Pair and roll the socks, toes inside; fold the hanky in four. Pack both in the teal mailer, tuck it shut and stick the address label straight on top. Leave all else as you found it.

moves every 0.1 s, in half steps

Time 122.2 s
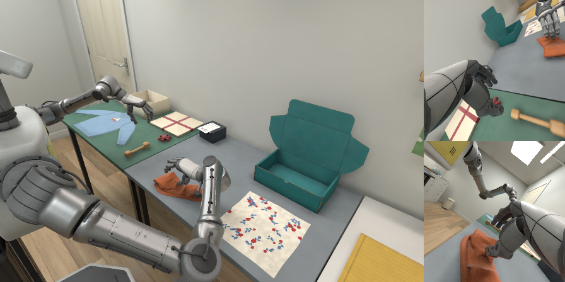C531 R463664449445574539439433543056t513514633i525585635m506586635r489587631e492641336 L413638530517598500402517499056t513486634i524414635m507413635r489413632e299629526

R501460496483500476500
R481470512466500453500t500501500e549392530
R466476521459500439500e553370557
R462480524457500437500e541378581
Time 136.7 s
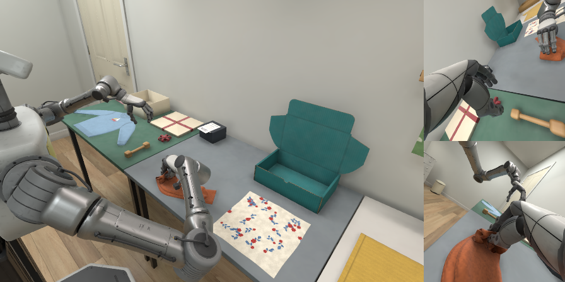C531 R451672464458580542443440557000t516538635i526554636m505556637r489551631e492643344 L413638530518598500402518499056t513486634i524414635m507413635r489413632e299629526

R507520489515500516500t505536483
Rt505536483
Rt505536483
Rt505536483
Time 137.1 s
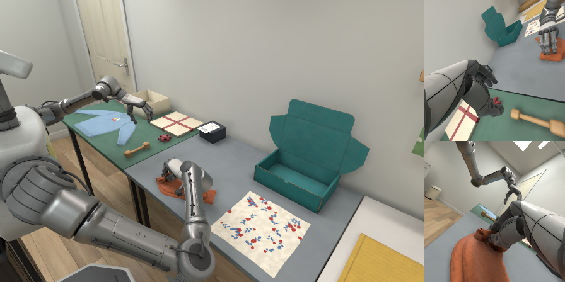C531 R452673464454576546446435554000t517539635i526554636m505556637r489551631e488649342 L413638530517598500402517499056t513486634i524414635m507413635r489413632e299629526

Rt505536483
Rt505536483
Rt505536483
Rt505536483
Rt505536483
Rt505536483
Rt505536483
Rt505536483
Rt505536483
Rt505536483
Rt505536483
Rt505536483
Rt505536483
Rt505536483
Rt505536483
Rt505536483
Rt505536483
Rt505536483
Rt505536483
Rt505536483
Rt505536483
Rt505536483
Rt505536483
Rt505536483
Rt505536483
Rt505536483
Rt505536483
Rt505536483
R505500489502502500500t505536483
R511502480503504503500t505536483
R515502473503504503500t505536483
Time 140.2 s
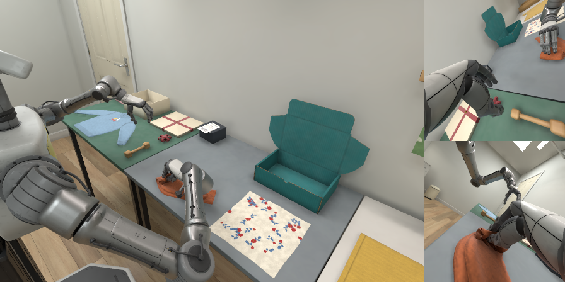C531 R453674462455576547447435554000t517539635i526554636m505556637r489552631e487650340 L413639530517598500402517499056t513486634i524414635m507413635r489413632e299629526

R515502473503504503500t505536483e492504472
R511502480503504503500t505536483e497500479
R505500489t505536483e498500491
Rt505536483
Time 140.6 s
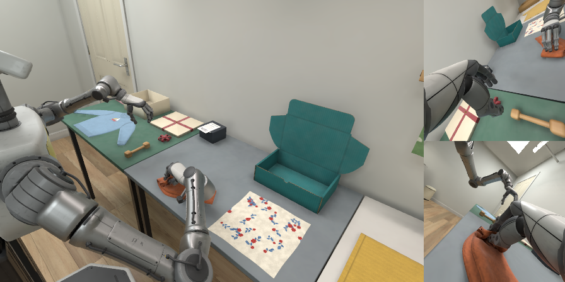C531 R455674458455574550450433554000t517539635i526554636m505556638r489552631e487650335 L413638530517598500402517499056t513486634i524414635m507413635r489413632e299629526

Rt505536483
Rt505536483
Rt505536483i494480490
R498494502t503526489i496488495m501494495r500506501
R495488503t499501498i500509501m502515501r500522502
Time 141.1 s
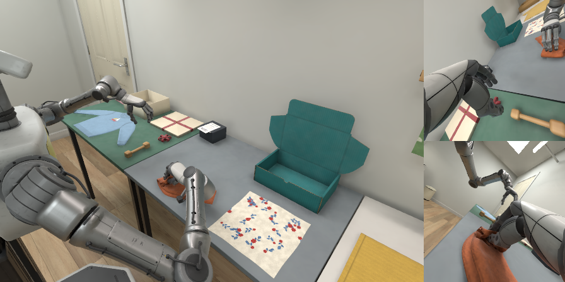C531 R455674458454574550450433554000t517539635i525555636m505556637r489553632e487650335 L413638530517598500402517499056t513486634i524414635m507413635r489413632e299629526

R498482498t497480499i500524501m502524499r500535502
R504478491t496474500i500528500m501525499r500526500
R512472482t496474500i499523499m500516498r500512498
R518466477t498488499i499513498m500510498r500505498
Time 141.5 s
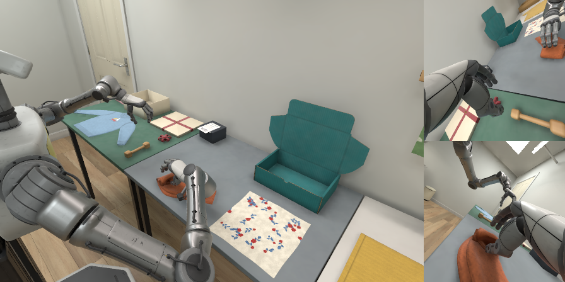C531 R456669457455574550450433554049t513517634i525582637m507582636r489584633e488648334 L413638530517598500402517499056t513486634i524414635m507413635r489413632e299629526

R520458476t500497500m500505499
R520452476498500500500t500501500
R506456491481504485500
R488466509460512470500
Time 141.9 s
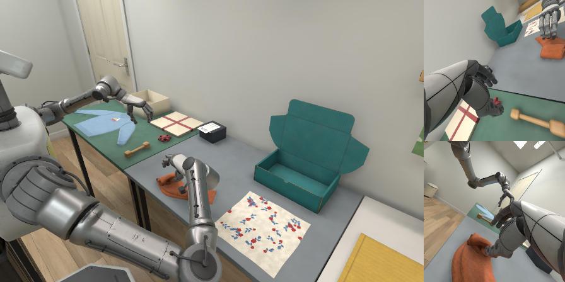C531 R459661453458578546448438558056t513514634i525587635m507587635r489587632e492640331 L413638530517598500402517499056t513486634i524414635m507413635r489413632e299629526

R477470521448516459500i500499500
R472470524446518457500
R470478530446518457500
R468488540446516457500
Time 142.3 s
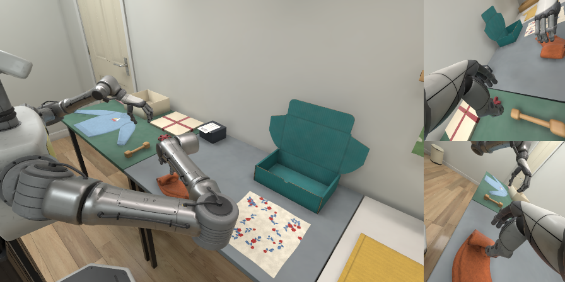C531 R455657458491599510445487582056t513515634i525586635m507587635r489587632e503614347 L413638530517598500402517499056t513486634i524414635m507413635r489413632e299629526

R464502551444512458500
R457512560442508460500
R467512546457504472500
R483504521
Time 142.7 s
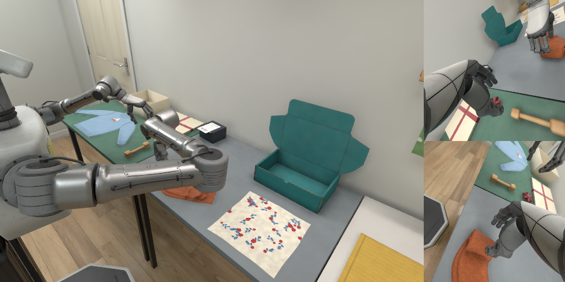C531 R449659467513596476451528582056t513515634i525586635m507587635r489587632e500602381 L413639531517598500402517499056t513486634i524414635m507413635r489413632e300629526

hold
hold
R497528497497498495500t500501500i500499500m500499500r500499500
R491556502492496492500t501505500i500496500m500496500r500495500
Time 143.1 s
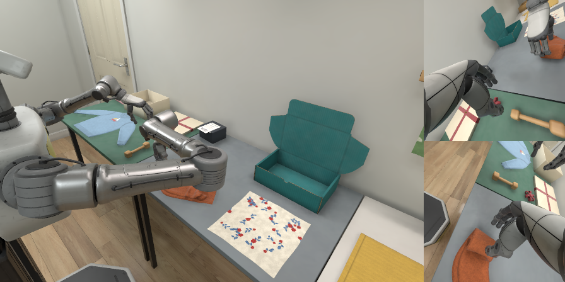C531 R449663467516595475450530582055t513515634i525586635m507586635r489587632e499603383 L413638530517598500402517500056t513486634i524414635m507413635r489413632e300629526

R491566504488496491500i500495500m500495500
R492560500489496493500t501505500i500495500m500495500r500495500
R497546495493496496500t501504500i500496500m500495500r500494500
R502532490i500496500m500495500r500494500
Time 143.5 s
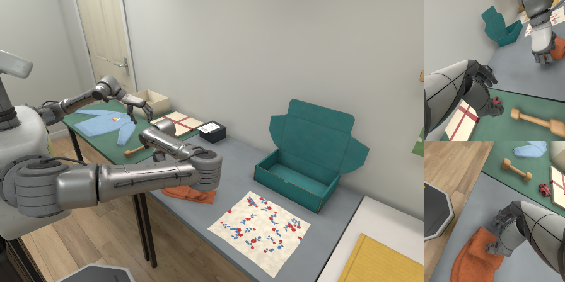C531 R448674467520593468450538578043t514521634i525580635m507580635r489580632e496608389 L413639530517598500402517499056t513486634i524414635m507413635r489413632e299629526

R504516491497500497500t501503500i500496500m500495500r500494500
R502506490493500494500t501503500i500496500m500495500r500494500
R501500494488500491500t501504500i500496500m500495500r500494500
R501500494486500491500i500496500m500495500r500494500
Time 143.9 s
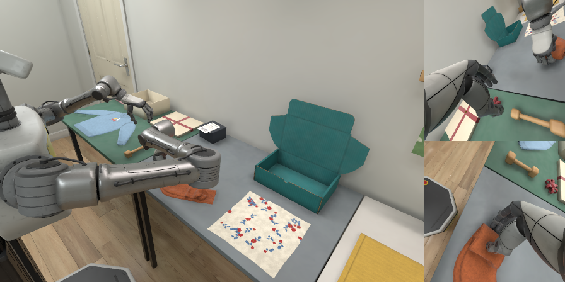C531 R449675466524589462452545575033t514524634i524574635m506574635r489572632e495608391 L413638530517598500402517499056t513486634i524414635m507413635r489413632e299629526

R503500495484500488500t501504500i500497500m500495500r500494500
R501502494480500487500i500497500m500495500r500494500
R501502494475500484500t501504500i500497500m500495500r500494500
R501504496473500482500t501504500i500497500m500495500r500494500
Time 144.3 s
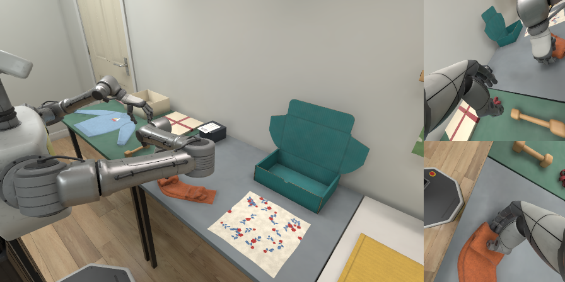C531 R450676465531582451456558569025t515528634i524570635m506567635r489566632e491605399 L413638530517598500402517499056t513486634i524414635m507413635r489413632e299629526

R501506496472500481500i501497501m500496501r500494500
R501506494472500481500t501504501i500497501m500497501r500494499
R504508493480500487500t501504500i500497500m500498501r500494499
R504508491t501505500i500495500m500497501r500494500
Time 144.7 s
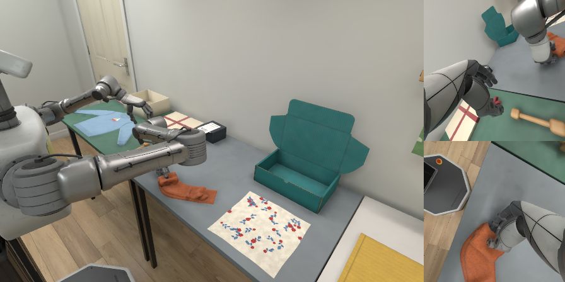C531 R450676464540568438463574557014t515531635i525566635m506558634r489558631e485602409 L413639530517598500402517499056t513486634i524414635m507413635r489413632e300629526

Rt501506500i500495500m500498502
R504502491505498503500t501506500m500498502r500495500
R510484484530494521500t501507500i500495500m500497501
R518464475558488542500t501508499i500494500m500496500
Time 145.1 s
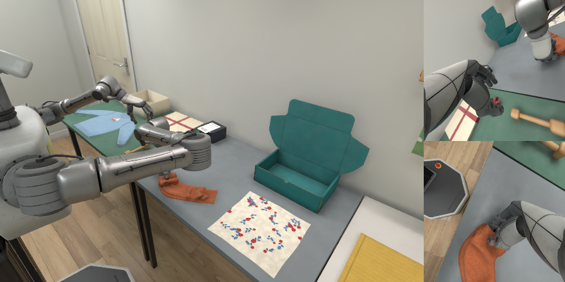C531 R451675463535578449455562564007t516535635i525561636m506556636r489552631e489603403 L413639531518598500402518499056t513486634i524414635m507413635r489413632e300629526

R528452465574484554500t501509499m500495499e587528309
R533454462573484556500t501504499i500493499
R535460463568484555500i500492498
R537470463563484556500t502511497i499494498m500495497
